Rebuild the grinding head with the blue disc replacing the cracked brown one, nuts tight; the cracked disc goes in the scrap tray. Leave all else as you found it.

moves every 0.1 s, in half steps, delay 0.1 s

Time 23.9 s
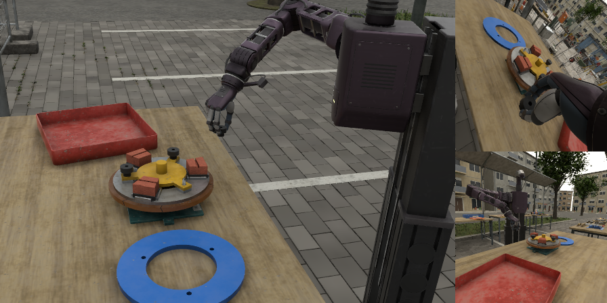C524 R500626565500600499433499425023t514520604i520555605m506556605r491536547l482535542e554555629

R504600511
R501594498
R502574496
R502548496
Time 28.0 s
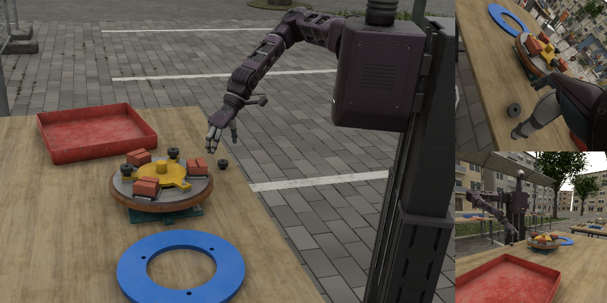C524 R501637569500600500433500425081t513490603i520589604m506589605r492534556l482533550e555561630

R440448444490500507500
R423476429489500510500
R417494426488500512500
R418500425488500512500
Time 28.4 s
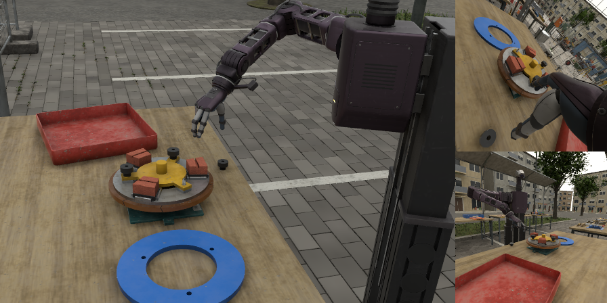C524 R490624559495600494434493426081t513490603i520589604m506589605r492534556l482533550e547557626

R418500425488500512500
R422502426488500512500
R426504431488500512500
R445514448491502509500
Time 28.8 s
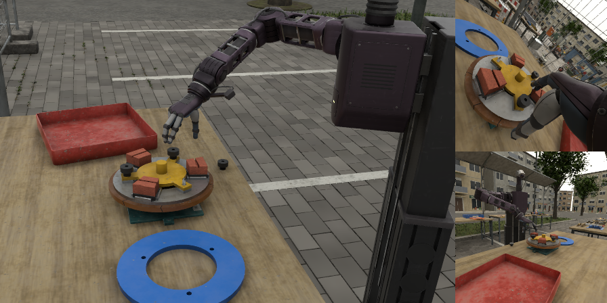C524 R472624543488598486435481427081t513490603i520589604m506589605r492534556l482533550e532562615

R474528475
R494528495498500504500
R502514501
R503504499
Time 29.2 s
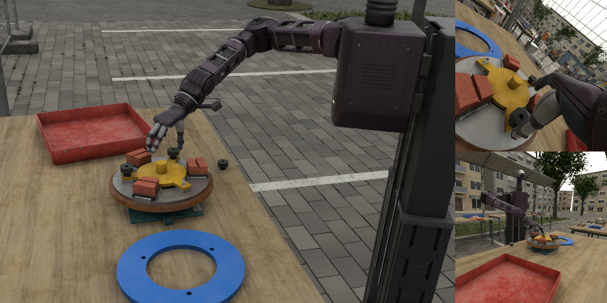C524 R465629536484597482435476428081t513490603i520590604m506589605r492534556l482533550e526567609

hold
hold
hold
hold
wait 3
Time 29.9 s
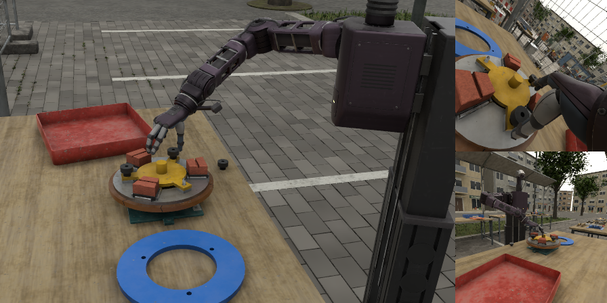C524 R465629536483597482436475428081t513490603i520590604m506589605r492534556l482533550e526568609

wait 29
R480500495
R460500490
R458498481e467474461
R470496471500500500500t500501501e471486462
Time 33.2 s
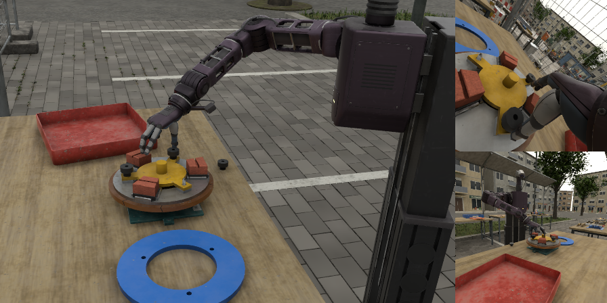C524 R460630536483597482436475428081t512488602i520590604m506589605r492534556l482533550e524566605

R490498460
R511498457t503503501
R531498466t506504502
R542498480t511502502
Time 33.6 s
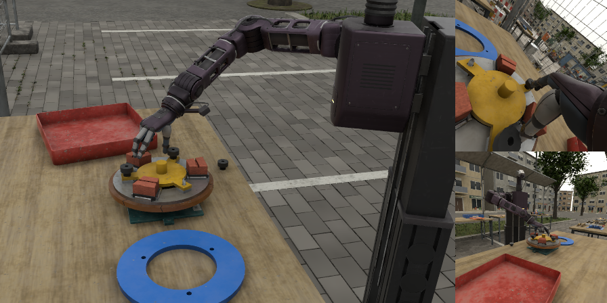C524 R458629529483597482436475427081t503492603i520590604m506589605r492534556l482533550e520565600

R544500500t514496500
R535500520t511492498
R515502535t506490497
R493500539t502493497
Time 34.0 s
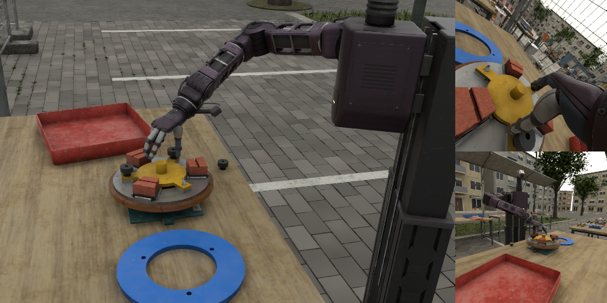C524 R465629530483597481436475427081t518492604i520590604m506589605r492534556l482533550e523569605

R474500528t497495498
R464498512t494498499
R461498493t491502501e478486472
R469498477t493507503
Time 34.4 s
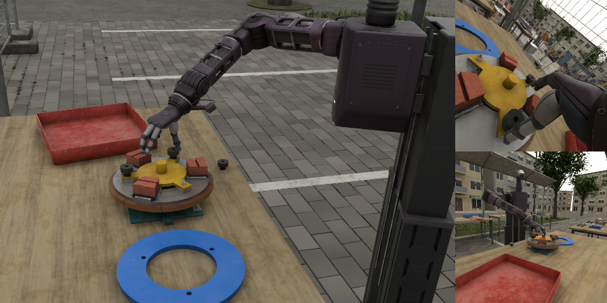C524 R460629536484597482435475428081t519481599i520590604m506589605r492534556l482533550e523564604

R489500462t496511504
R510500454t501511504
R531500461t505511504
R544498476t511508503
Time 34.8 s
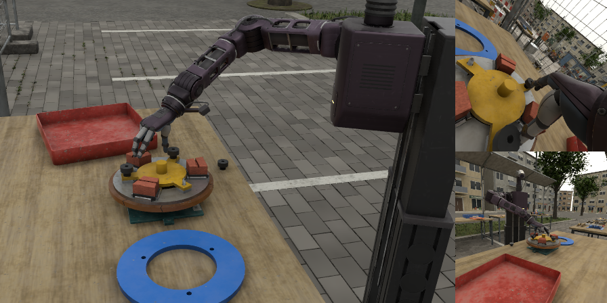C524 R458629529483597482436475427081t502490601i520590604m506589605r492534556l482533550e520565600

R546498497
R535498519t508494499
R513500535t503491498
R493502539t499489497
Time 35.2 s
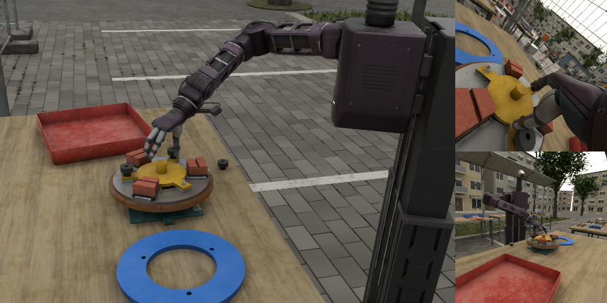C524 R465629530483597481436475427077t518500605i520590604m506589605r492534556l482533550e523569605

R472502531t495490497
R460502519t493492497
R460500497t493499500e478482472
R468498474t493505502e479502470
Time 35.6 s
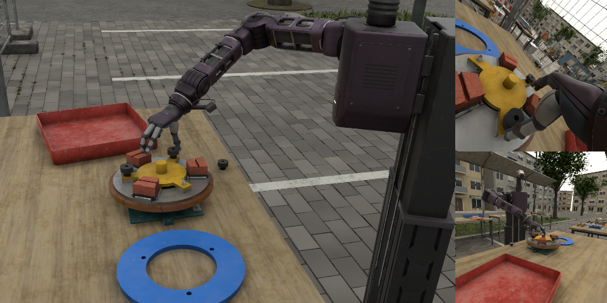C524 R460629536484597482435475428081t520484600i520590604m506589605r492534556l482533550e523564605

R489498457t498507503e483506475
R511500452t499510503e491514485
R531500461t507511504e506528505
R543500474
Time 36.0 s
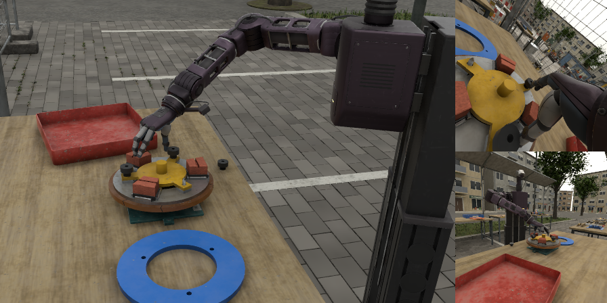C524 R458629530483597482436475427081t500488600i520590604m506589605r492534556l482533550e520564600

R545500494t517503502
R538500518t513493499
R517500534t505491498
R494502541
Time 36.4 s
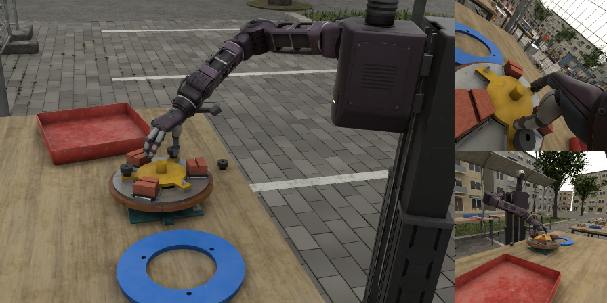C524 R465628529483597481436475427076t517501604i520590604m506589605r492534556l482533550e523568604

R471504533
R460502519
R458502496t492503501e478488472
R465500475t493508503
